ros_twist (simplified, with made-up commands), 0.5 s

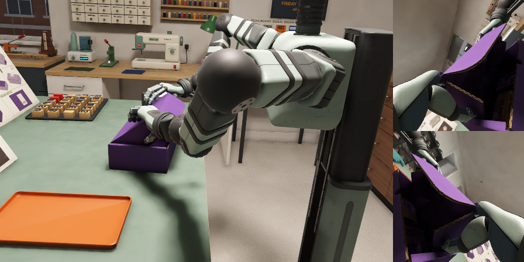R 471 -101 117, 51 48 -71, 44 56 70, 53, tips 13 6 104, 18 72 106, 3 71 105, -11 72 103. L 465 96 117, 52 -45 -72, -50 53 -69, 53, tips 13 -6 105, 18 -72 106, 3 -71 105, -11 -73 103. Base. Camera 251 923 442, 8 -93 -36, -99 -10 5

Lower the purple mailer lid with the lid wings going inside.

right_twist: {linear: {x: -0.001, y: -0.001, z: -0.001}, angular: {x: 0.00, y: 0.00, z: 0.00}}
right_gripper: {position: 0.050}
right_thumb: {thumb_x: 0.000, thumb_y: 0.002, thumb_z: 0.003}
right_index: {index_x: -0.002, index_y: 0.000, index_z: -0.003}
right_middle: {middle_x: 0.000, middle_y: 0.000, middle_z: 0.000}
right_ring: {ring_x: 0.000, ring_y: 0.000, ring_z: 0.000}
left_twist: {linear: {x: 0.007, y: 0.022, z: 0.033}, angular: {x: 0.00, y: 0.00, z: 0.00}}
left_gripper: {position: 0.065}
left_thumb: {thumb_x: -0.001, thumb_y: 0.019, thumb_z: -0.002}
left_index: {index_x: 0.000, index_y: -0.020, index_z: -0.002}
left_middle: {middle_x: 0.000, middle_y: -0.018, middle_z: 0.000}
left_ring: {ring_x: 0.000, ring_y: -0.015, ring_z: 0.000}
cmd_vel: {linear: {x: 0.000, y: 0.000}, angular: {z: 0.000}}
